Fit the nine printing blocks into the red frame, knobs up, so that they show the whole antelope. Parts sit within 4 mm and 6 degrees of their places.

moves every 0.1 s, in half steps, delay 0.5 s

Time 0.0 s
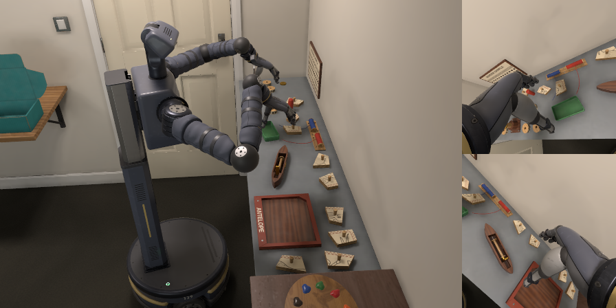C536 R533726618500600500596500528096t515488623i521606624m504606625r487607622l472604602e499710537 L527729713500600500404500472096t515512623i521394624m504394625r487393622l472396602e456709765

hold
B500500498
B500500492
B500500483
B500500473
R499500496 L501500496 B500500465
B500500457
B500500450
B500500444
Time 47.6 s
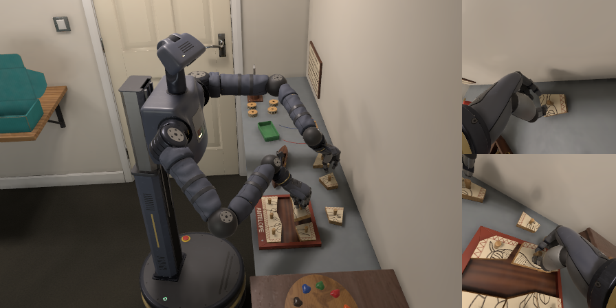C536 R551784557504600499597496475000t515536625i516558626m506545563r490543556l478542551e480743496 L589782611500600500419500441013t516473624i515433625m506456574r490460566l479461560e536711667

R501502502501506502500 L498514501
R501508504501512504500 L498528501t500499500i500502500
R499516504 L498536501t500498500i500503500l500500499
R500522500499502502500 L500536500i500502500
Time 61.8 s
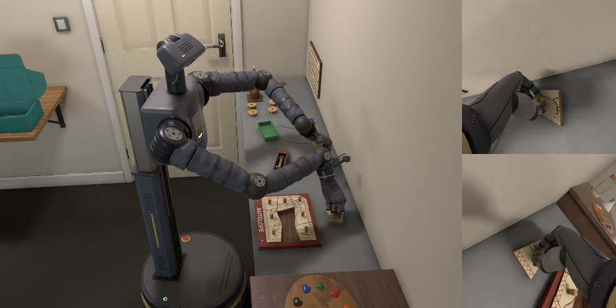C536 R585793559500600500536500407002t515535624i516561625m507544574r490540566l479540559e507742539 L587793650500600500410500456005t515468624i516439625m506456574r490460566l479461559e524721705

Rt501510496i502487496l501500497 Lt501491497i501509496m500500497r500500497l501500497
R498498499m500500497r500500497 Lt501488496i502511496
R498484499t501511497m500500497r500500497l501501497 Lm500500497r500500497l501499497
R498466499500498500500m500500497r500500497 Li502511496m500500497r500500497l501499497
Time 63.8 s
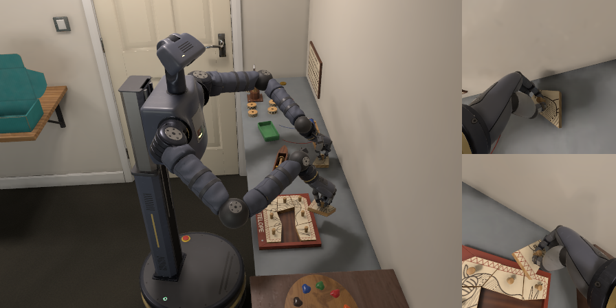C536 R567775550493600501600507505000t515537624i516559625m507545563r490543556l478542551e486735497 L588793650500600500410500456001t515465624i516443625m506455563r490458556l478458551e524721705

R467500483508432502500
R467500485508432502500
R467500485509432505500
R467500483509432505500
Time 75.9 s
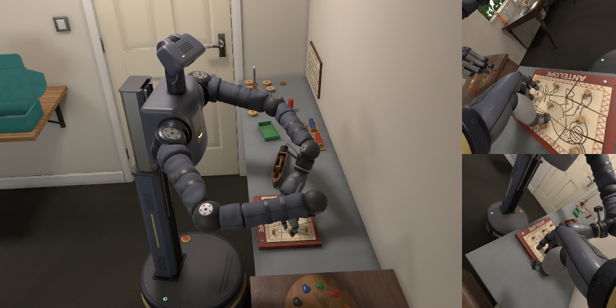C536 R533761505500600500455500589013t515527624i515567625m506543574r490540566l479539559e471722481 L538772557497600500564502577041t515492624i515414626m506457574r490459566l478461559e534718650

L502498594500442500500e475466615
L501500579500450500500e473468592
L499500564500460500500e475478570
L501502544502474501500e482488543
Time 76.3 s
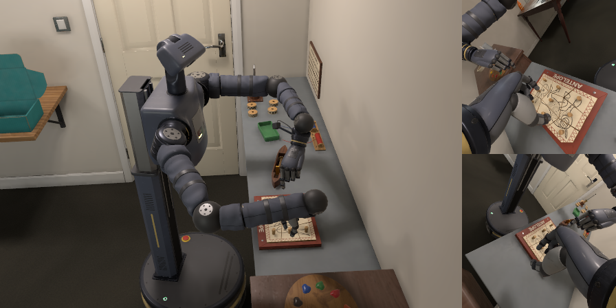C536 R533761505500600500455500589013t515527624i515567625m506543574r490540566l479539559e471722481 L539758573499600500537500593041t515492624i515414626m506457574r490459566l478461559e535707675

L501500525502484501500
L499500510
L501498504500498500500
hold
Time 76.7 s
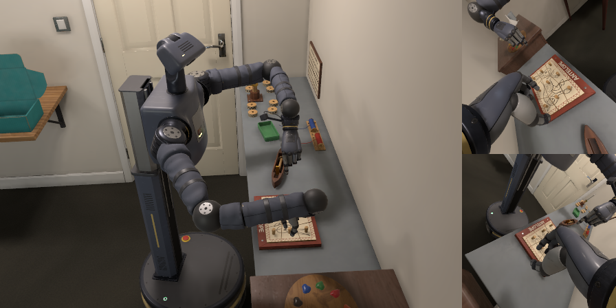C536 R533761505500600500455500589013t515527624i515567625m506543574r490540566l479539559e471721481 L539757591500600499498501600041t515492624i515414626m506457574r490459566l478461559e530701696

hold
hold
hold
hold
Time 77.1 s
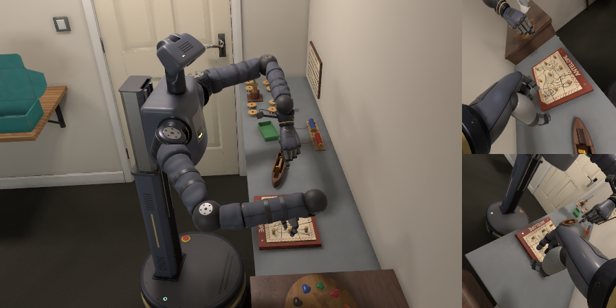C536 R533761505500600500455500589013t515527624i515567625m506543574r490540566l479539559e471722481 L539757596500600500488500599041t515492624i515414626m506457574r490459566l478461559e528700699

hold
hold
hold
hold
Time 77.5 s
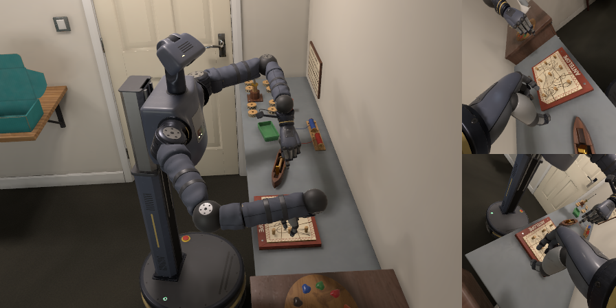C536 R533761505500600500455500589013t515527624i515567625m506543574r490540566l479539559e471722481 L539757596500600500488500599041t515492624i515414626m506457574r490459566l478461559e528700699

hold
hold
hold
hold
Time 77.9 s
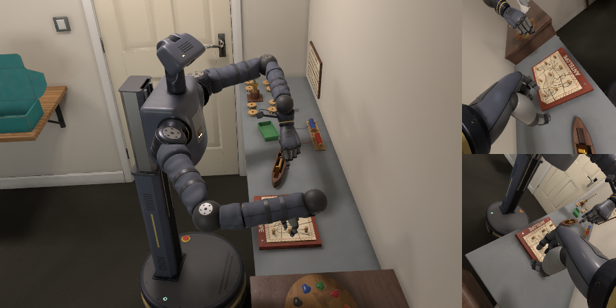C536 R533761505500600500455500589013t515527624i515567625m506543574r490540566l479539559e471722481 L539757596500600500488500599041t515492624i515414626m506457574r490459566l478461559e528700699

hold
hold
hold
hold
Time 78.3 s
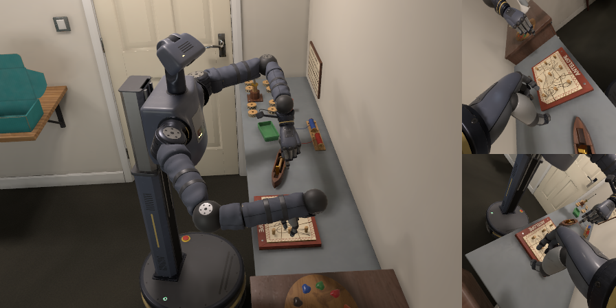C536 R533761505500600500455500589013t515527624i515567625m506543574r490540566l479539559e471722481 L539757596500600500488500599041t515492624i515414626m506457574r490459566l478461559e528700699

done
